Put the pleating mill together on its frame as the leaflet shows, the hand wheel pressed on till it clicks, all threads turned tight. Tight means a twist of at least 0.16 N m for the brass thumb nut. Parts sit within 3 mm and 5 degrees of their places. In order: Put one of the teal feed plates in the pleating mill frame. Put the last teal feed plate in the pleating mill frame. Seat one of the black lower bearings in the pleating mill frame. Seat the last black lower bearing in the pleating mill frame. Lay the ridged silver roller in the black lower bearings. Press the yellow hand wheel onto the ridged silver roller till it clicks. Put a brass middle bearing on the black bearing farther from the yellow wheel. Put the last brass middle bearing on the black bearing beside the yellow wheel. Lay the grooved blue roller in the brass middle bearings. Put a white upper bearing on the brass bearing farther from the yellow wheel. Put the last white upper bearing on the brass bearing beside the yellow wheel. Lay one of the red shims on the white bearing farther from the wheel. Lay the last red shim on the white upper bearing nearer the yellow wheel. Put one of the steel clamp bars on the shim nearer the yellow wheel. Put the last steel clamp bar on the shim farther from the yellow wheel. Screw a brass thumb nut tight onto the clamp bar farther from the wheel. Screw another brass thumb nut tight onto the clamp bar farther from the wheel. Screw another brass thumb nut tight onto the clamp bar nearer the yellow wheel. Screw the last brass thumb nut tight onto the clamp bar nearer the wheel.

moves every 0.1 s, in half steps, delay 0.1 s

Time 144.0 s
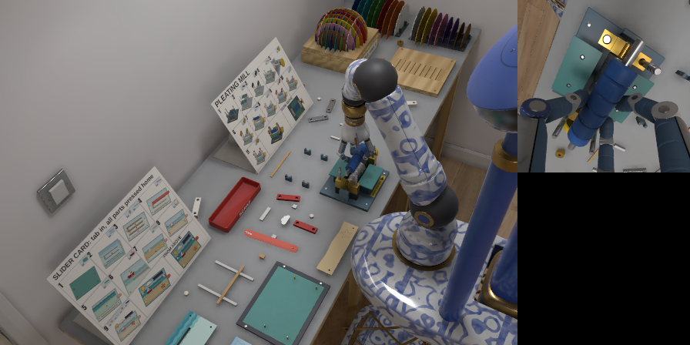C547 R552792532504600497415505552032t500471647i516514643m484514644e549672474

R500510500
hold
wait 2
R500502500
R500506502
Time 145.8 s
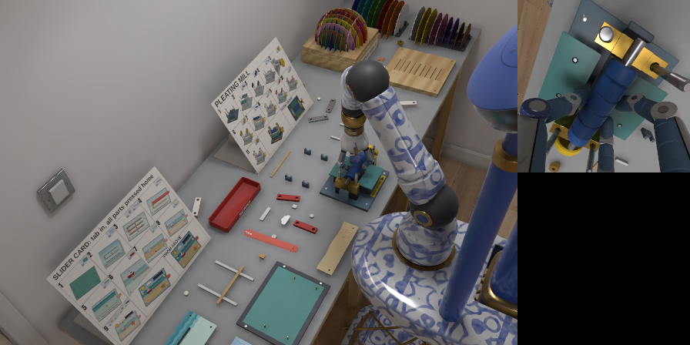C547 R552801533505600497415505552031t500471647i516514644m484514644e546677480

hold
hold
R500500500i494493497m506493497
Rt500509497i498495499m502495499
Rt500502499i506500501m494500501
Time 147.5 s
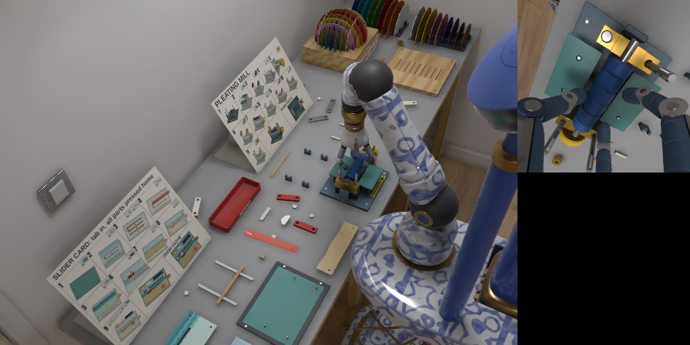C547 R552794532505600497415505552051t500467647i529517646m471517647e548675478

R490440501t500491500i507504500m493504500
R476450502t500486500i511507500m488507500
R442472504t500484500i514508500m486508500
R405492508t500484500i515509500m485509500e454520493
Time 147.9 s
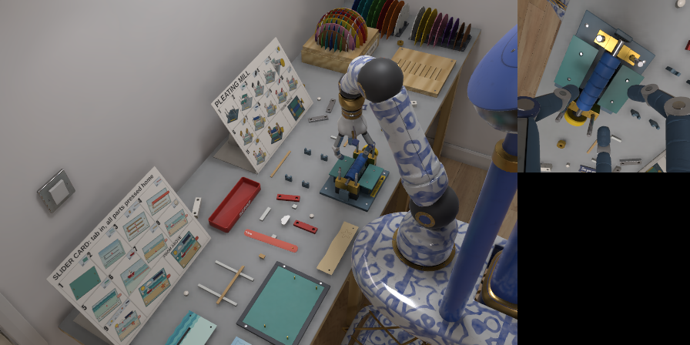C547 R548782533505600498415505552071t500456647i537521647m463522647e551670471

R385506510
R381512510
R381518510
R381522510
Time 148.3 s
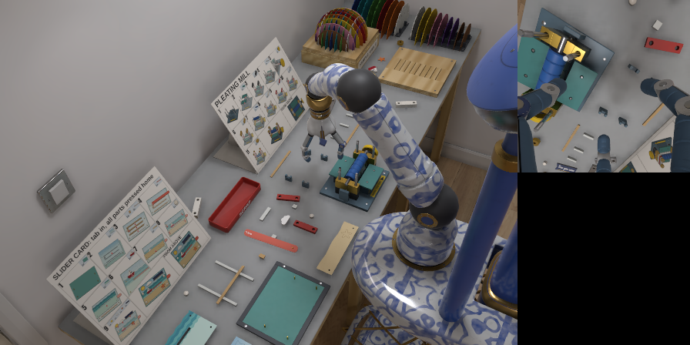C547 R523784535506600497415506552099t500443647i549529647m450529647e540676471

R381526510
R385530508502500502500
R407532508
R433530506
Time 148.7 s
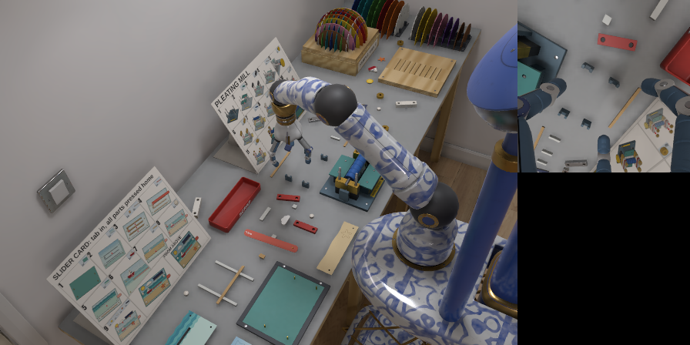C547 R499789537506600497415507552099t500442647i550529647m450529647e528687474

R468518504
hold
hold
R500500502
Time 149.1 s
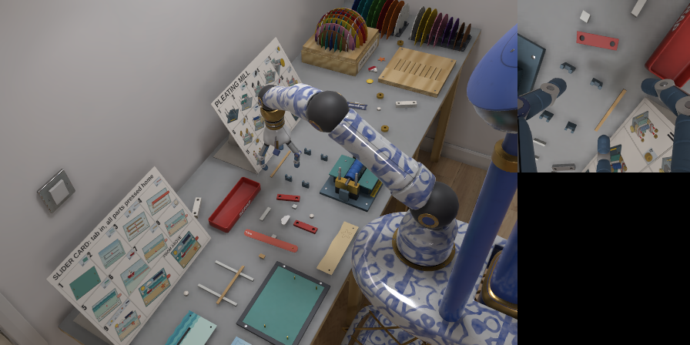C547 R492793537505600497415506552099t500442647i550529647m450529647e524693475

hold
hold
B500501500
B500507500
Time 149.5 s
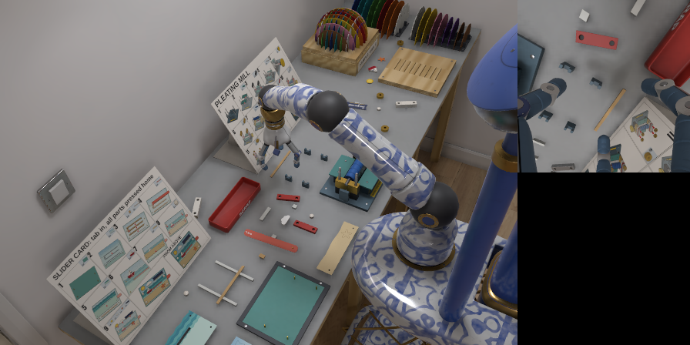C547 R492793537505600498415505552099t500442647i550529647m450529647e524693476

B500518500
B500529500
B500538500
B499543500
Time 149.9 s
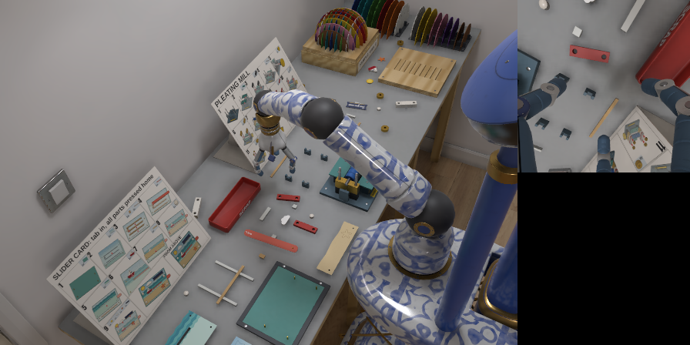C547 R487793530505600497415505552099t500442647i550529647m450529647e520693470

B499543500
B500539500
B500531500
B500520500
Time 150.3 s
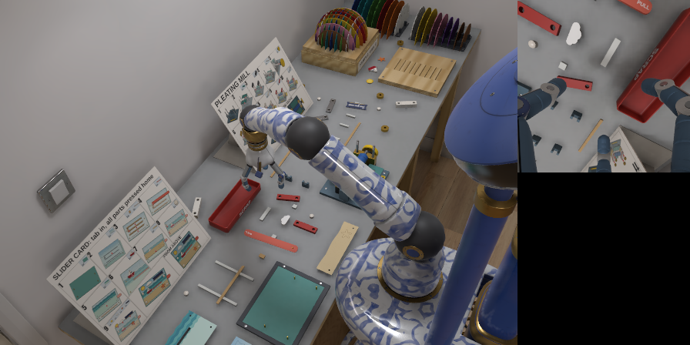C547 R478793515505600498415505552099t500442647i550529647m450529647e511693455

hold
hold
hold
hold
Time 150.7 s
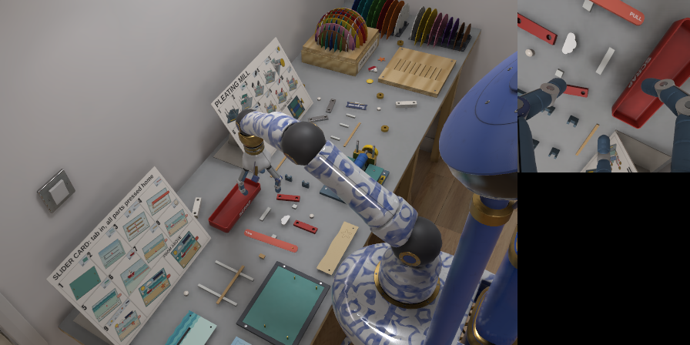C547 R476793513505600498415505552099t500442647i550529647m450529647e508693450

hold
hold
hold
hold
R480498501498516498500
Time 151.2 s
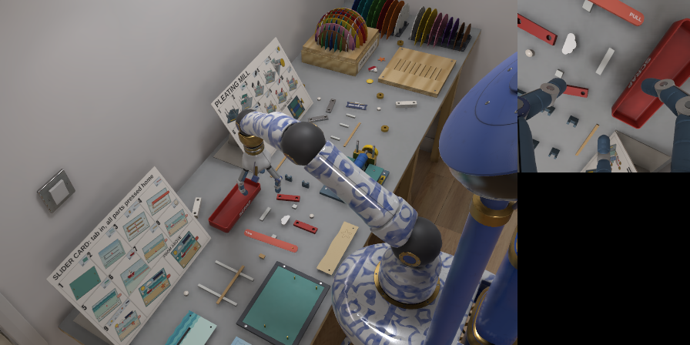C547 R476793512505600498415505552099t500442647i550529647m450529647e508693450

R460498501498534496500
R444500502496550496500
R440500504494560496500
R444500504492564495500
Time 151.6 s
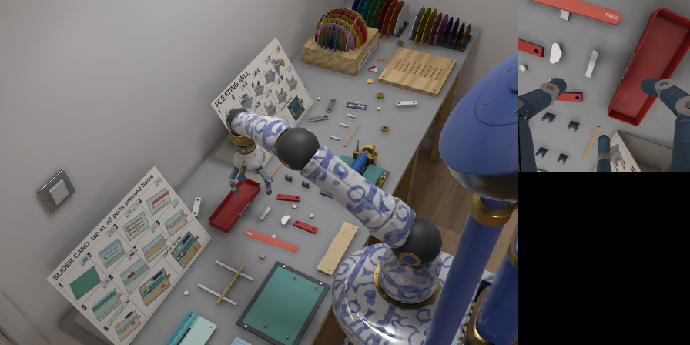C547 R469792512506600495429508570099t500442647i550529647m450529647e505699452

R448500504492564495500
R450500505492564497500
R452502505492566499500
R454502503492566501500
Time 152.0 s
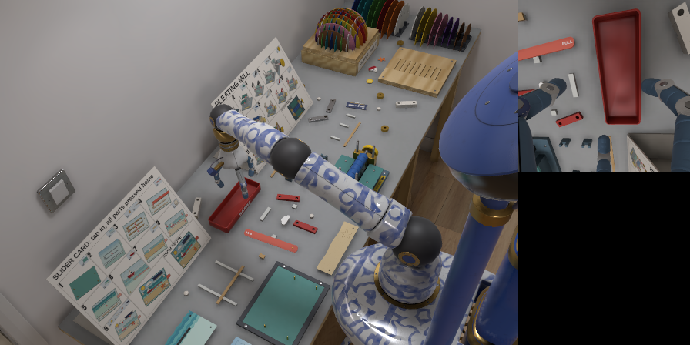C547 R457792513506599486469515594099t500442647i550529647m450529647e501712458

R454502503492564501500
R456502503492564503500
R456504505492566503500
R456502503492566505500
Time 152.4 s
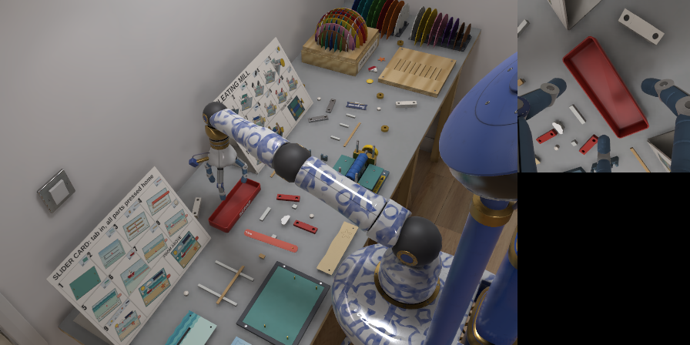C547 R447793513497598479516521596099t500442647i550529647m450529647e502723465

R456504503492564505500
R456504503493564508500
R456504505493566508500
R456504501493566508500
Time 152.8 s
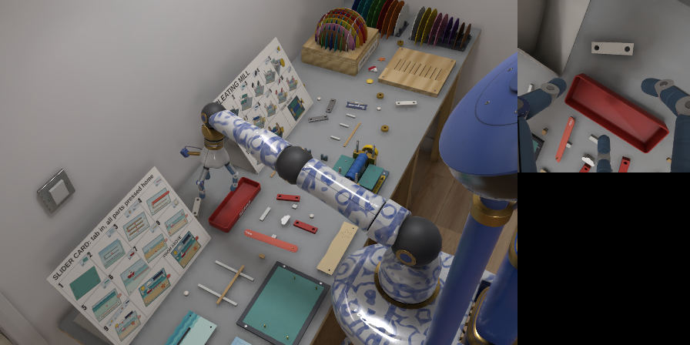C547 R438794513484596478558527577099t500442647i550529647m450529647e503728468

R454508501495564508500
R452510501497564510500
R452512503499564510500
R450516501499566508500e475492458
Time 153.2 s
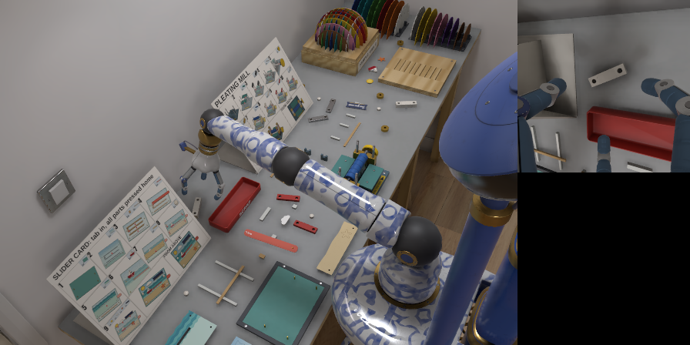C547 R427796514470594485585534540099t500442647i550529647m450529647e501725464

R450524501499564508500
R460532501501554508500
R474532500504540506500
R488520501504522504500
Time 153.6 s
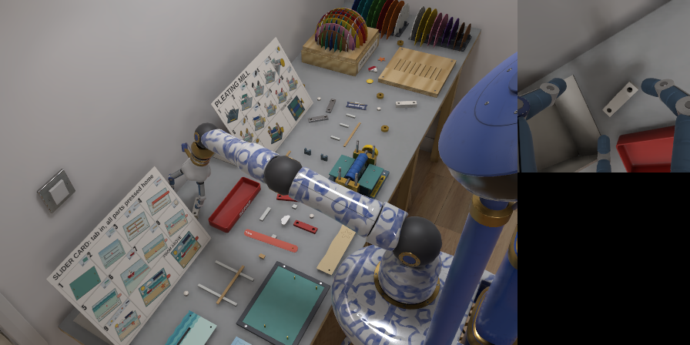C547 R418800514462592498592538503099t500442647i550529647m450529647e496726457

hold
hold
R500500500
hold
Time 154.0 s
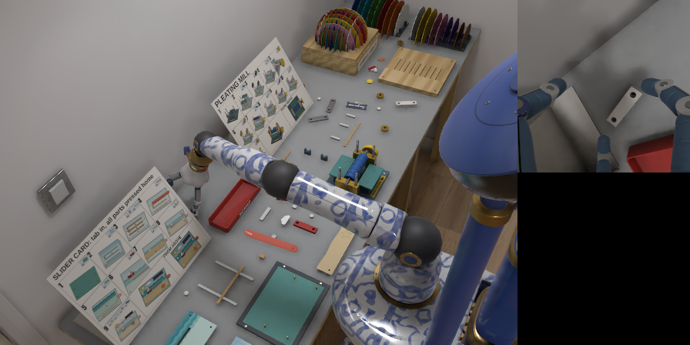C547 R415803515459591504591541490099t500442647i550529647m450529647e495726454

hold
R498514494
R497530490
R499540492
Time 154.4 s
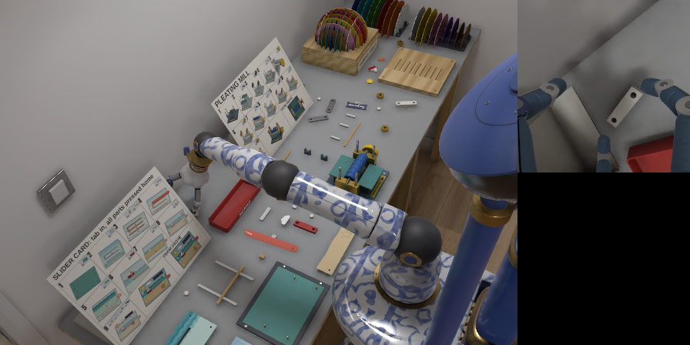C547 R415804514459591505591541490099t500442647i550529647m450529647e494726454

R500540496
R500530498
R500522498
R500510500
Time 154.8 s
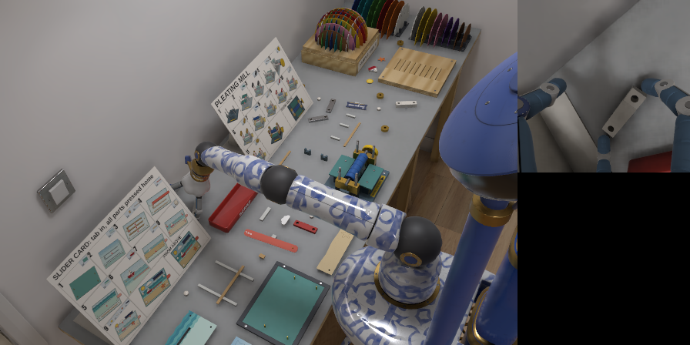C547 R415813513460591504591541490099t500442647i550529647m450529647e494730454

hold
hold
R502500500t500504500i497498500m502499500
Rt500509500i493496500m507496500
R502500500t500512500i489494500m510494500
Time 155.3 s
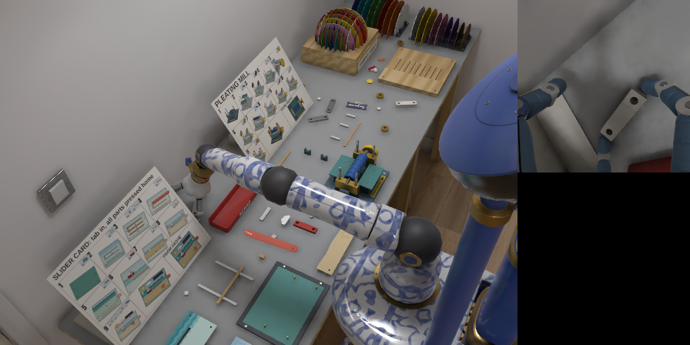C547 R415814513459591504591541491098t500443647i549529647m450529647e494731454

R502500500i490494500m510494500
R504498498t500506500i501500500m500501500
Rt500509500i501502500m499502500
R502498500t500512500
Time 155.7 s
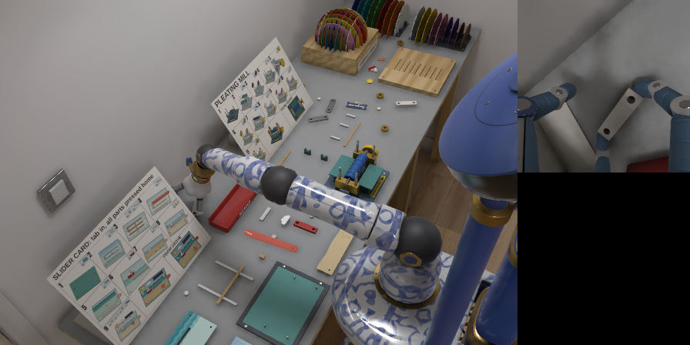C547 R415814513459591505591541490081t500455647i544524647m455524647e494730454

R502500500t500512500
R504500500t500501499i497499500m503499500
Rt500502498i491495499m510495499
R504500498t500507497i483490498m517490498
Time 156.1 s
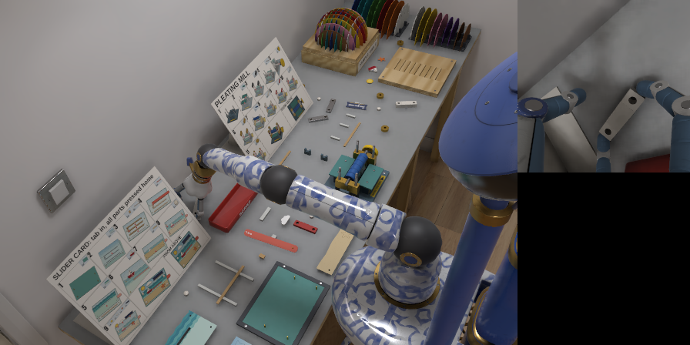C547 R416814513459591505591541491076t500467647i545526647m454526647e494730454

Rt500512496i479488496m521488496
R502498500
R502498500t500504498
R504500500t500501500
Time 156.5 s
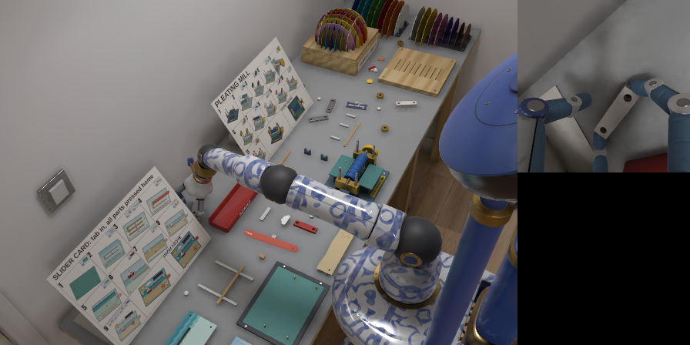C547 R416814512459591504591541491063t500475643i543518646m456519646e494729453

Rt500499501
hold
hold
hold
R508470501498496500500
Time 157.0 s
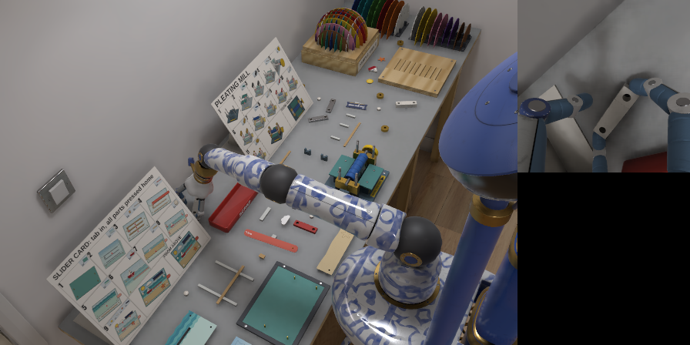C547 R417814513459591505591541491062t500476643i543517646m456517646e494728453

R520440501498492500500
R554424502500486498500m520496497
R586424500500478498500e525402486
R608434501500472498500
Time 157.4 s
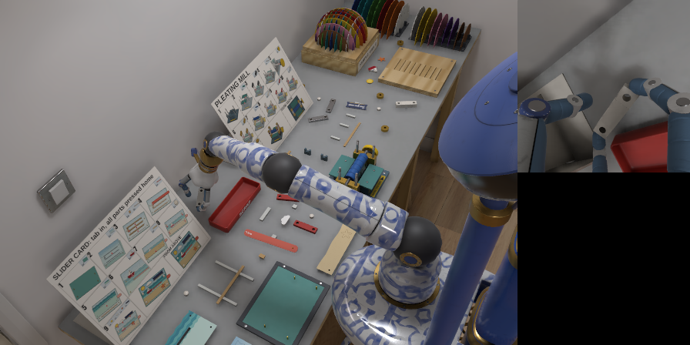C547 R425802513459591501591541498062t500476643i543517646m456517646e496718452

R618446502498470496500
R624456502498468494500
R626462502498466496500
R626466502498464496500
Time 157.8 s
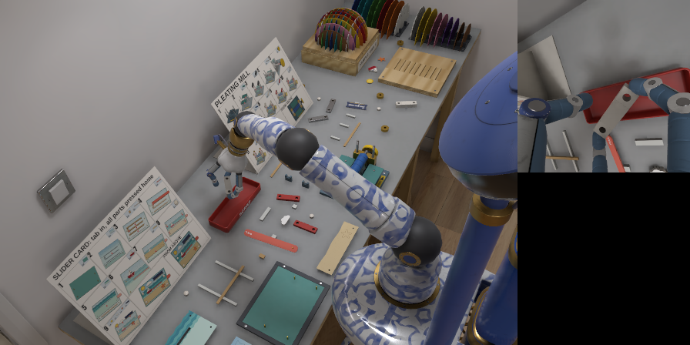C547 R450791513461592493590540518062t500476643i543517646m456517646e505698452

R626470504498462496500
R628474505498460496500
R628476503498462496500
R628478503500462496500e541474513
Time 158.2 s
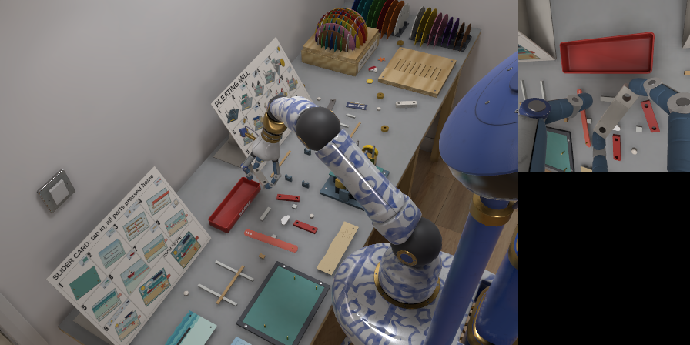C547 R477785513466592483582538542062t500476643i543517646m456517646e517687455

R628480503500462496500
R630482505498464496500
R630484505498464496500
R630486505500466496500
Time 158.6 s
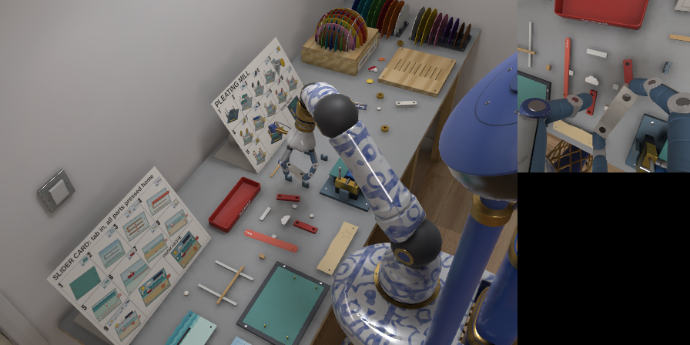C547 R505781514472593476569537562062t500476643i543517646m456517646e527682458

R630488505500470496500
R628492503500472496500
R620498502500476498500
R590508502500482498500
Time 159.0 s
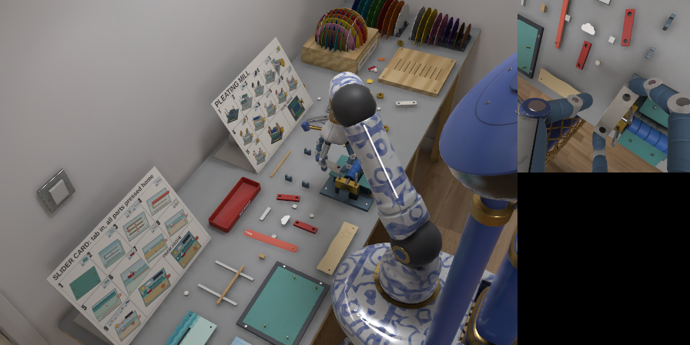C547 R532778514479594472554535576062t500476643i543517646m456517646e536678461

R556514502500490498500
R526512502
hold
hold
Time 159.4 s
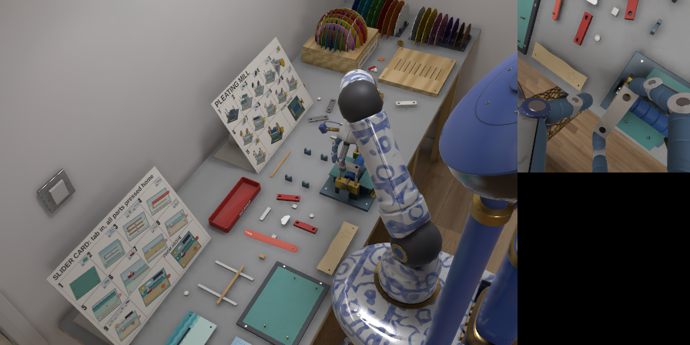C547 R542781514481594471549535580062t500476643i543517646m456517646e541679465

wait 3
R500502498
R500506498498500498500
R502510500
R502510500498500498500
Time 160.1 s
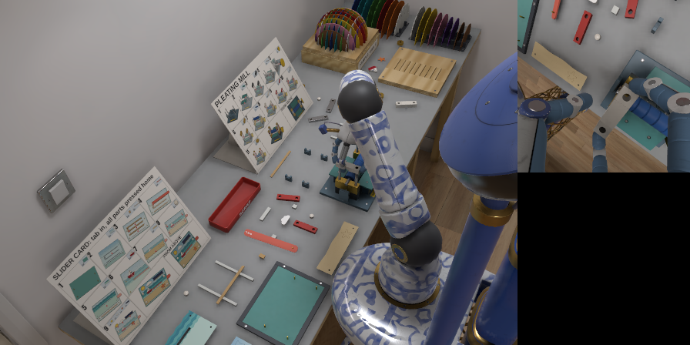C547 R542781514482594470550535579062t500476643i543517646m456517646e540679465

R502510498
R500510498500500498500
R500510500
R500510500
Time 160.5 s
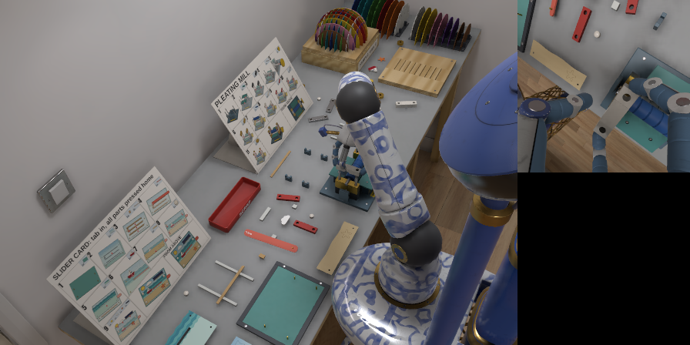C547 R543784514484594469550535579061t500476643i543516646m456517646e539680466

R500500500t500501499
hold
hold
hold
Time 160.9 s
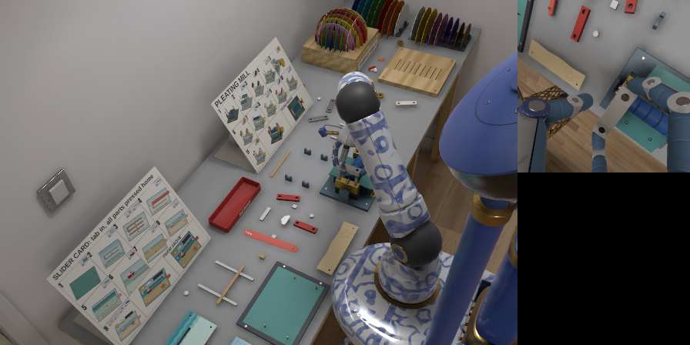C547 R543784514484594470551534579060t500477642i542515645m456516646e539680466

Rt500499500
hold
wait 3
R498502500500502498500
R498506500500504498500
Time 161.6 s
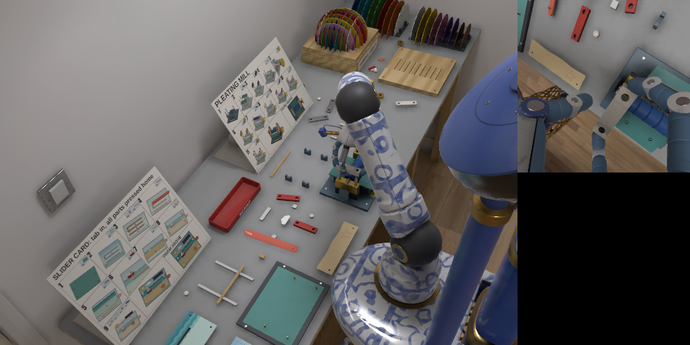C547 R543784514484594470550534579061t500476642i543515645m456516646e539680466

R500508500
R500510500
R500510500500500498500
R500508500
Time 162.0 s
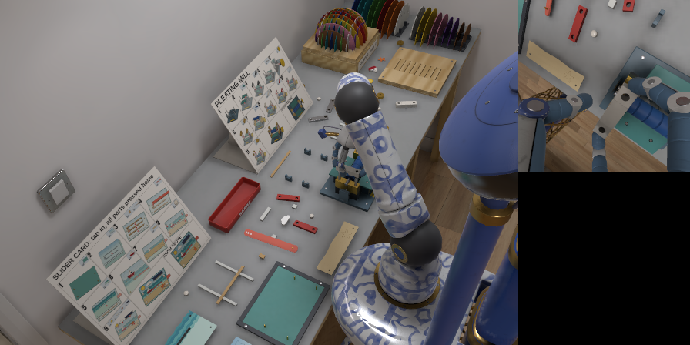C547 R543786514484594470552534578061t500476642i543515645m456517646e539681467

R500508500
R500510500
R500510500
R500508500
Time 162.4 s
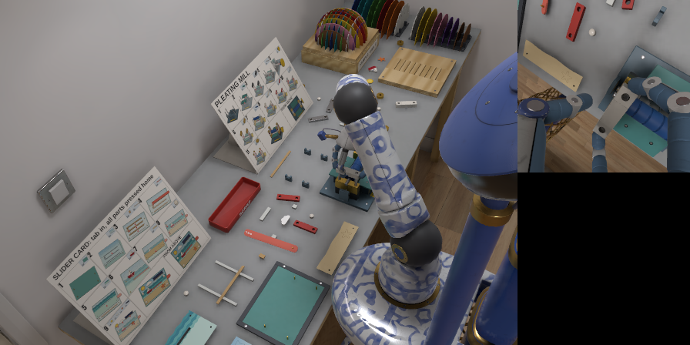C547 R542788514485594470552533578061t500476642i543515645m456517646e538682467

R500508498
R500510498
hold
R502502500
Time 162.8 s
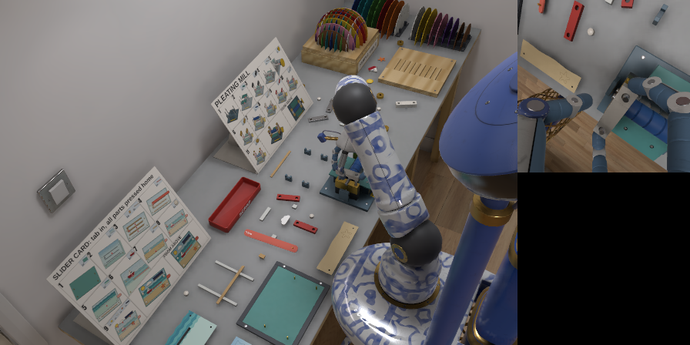C547 R542790514485594470552533578061t500476642i543515646m457517646e538683468

hold
hold
hold
R500520500
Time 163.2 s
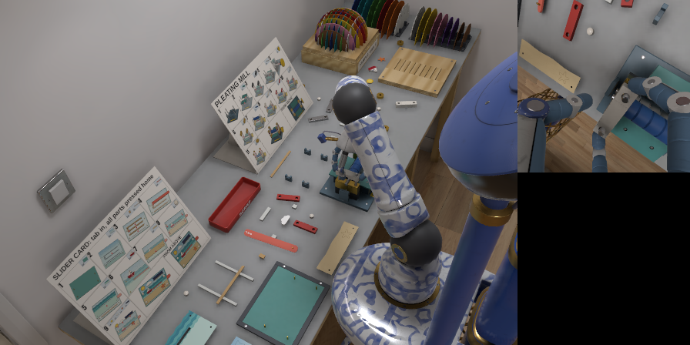C547 R543790514485594470552533578061t500476642i543515646m457517646e538683468

R500538498
R500536500
R500522498
R500510498
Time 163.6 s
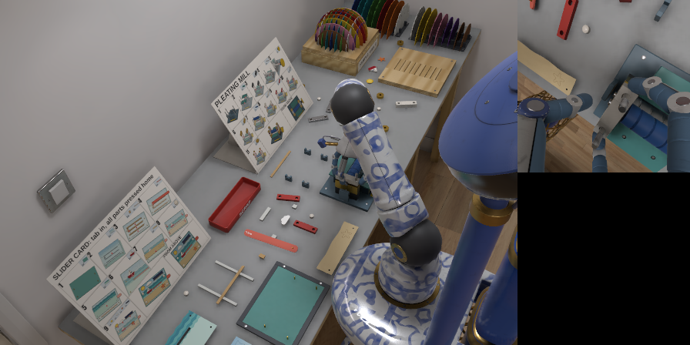C547 R542796514485594470552533578061t500476642i543515646m457517646e537686471

hold
R500502500
hold
Ri481496497m519496497
Rt500495502i485499498m515498498
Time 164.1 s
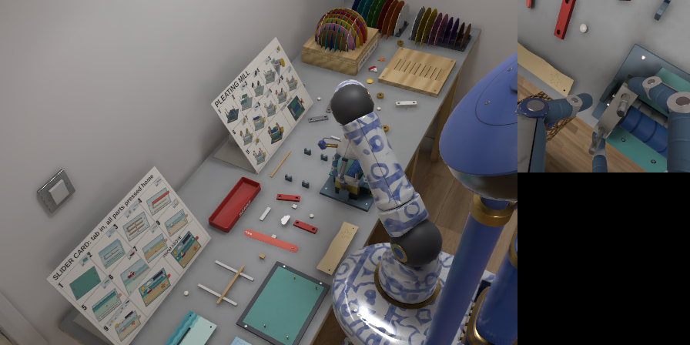C547 R543797514485594471552533579061t500476642i543515645m457517646e537686471

Rt500480505i496505501m504504501
Rt500469504i506511501m495510501
Rt500473502i509512501m493511500
Ri508512500m492509499
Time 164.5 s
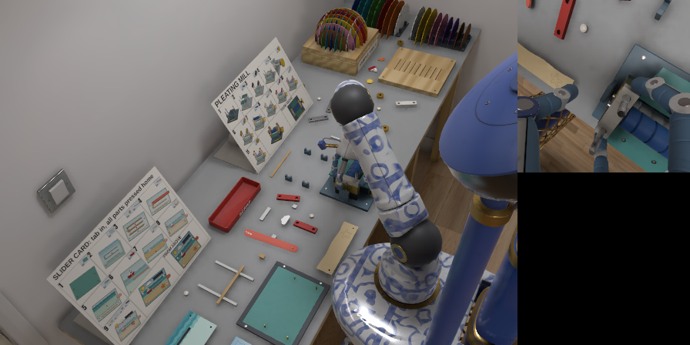C547 R543797514485594470552533578084t500452647i546521647m454523647e537686471

Ri503507500m496505500
Ri500503500m499502500
hold
hold
R500480500
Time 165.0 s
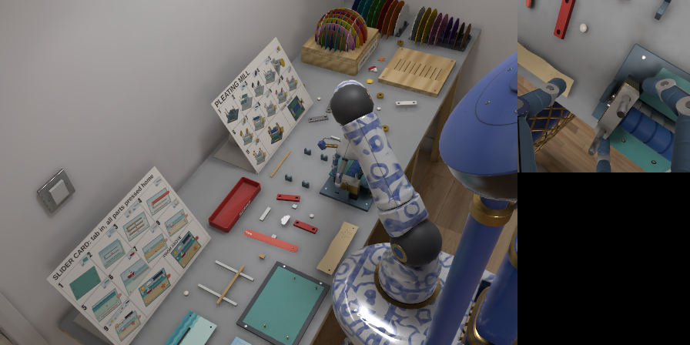C547 R543797514485594470552533578101t500442647i551530647m449529647e537687471

R500458500
R500444500
R502438504
R514434523
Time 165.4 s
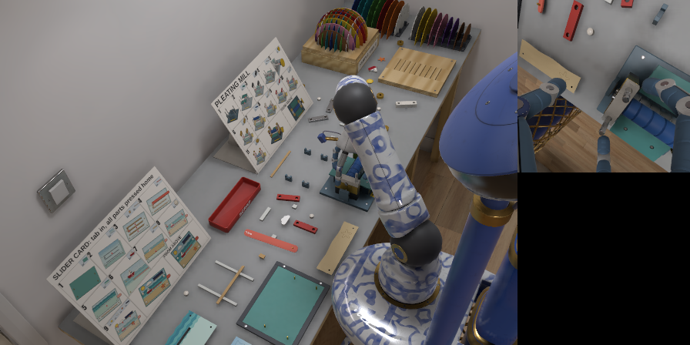C547 R543788514485594471552533579101t500442647i551530647m449529647e538683468

R525436540
R527464542
R524494534
R513506521
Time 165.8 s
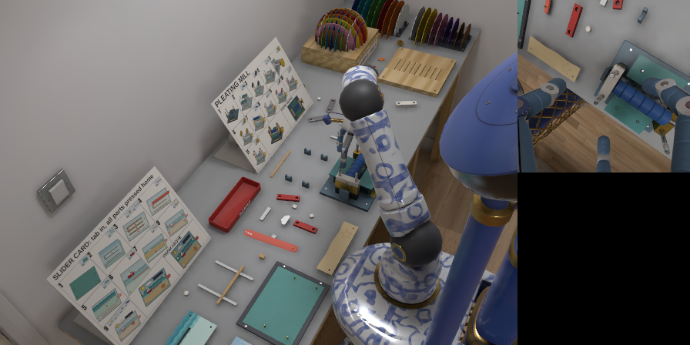C547 R547778521485594470552533578101t500442647i551530647m449529647e542681468

R505504508
hold
hold
B499500500
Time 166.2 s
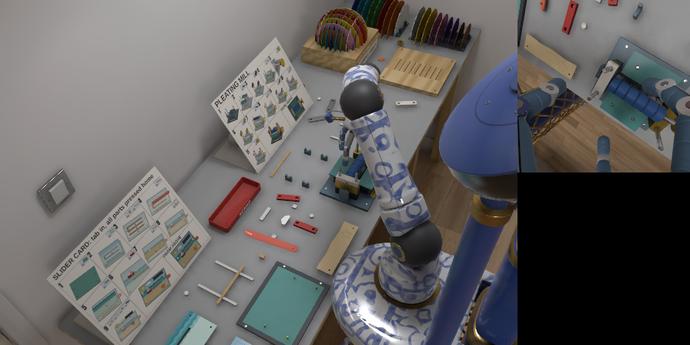C547 R549779523485594470552533578101t500442647i551530647m449529647e542683471

B492500500
B483500500
B479500500
B486499500
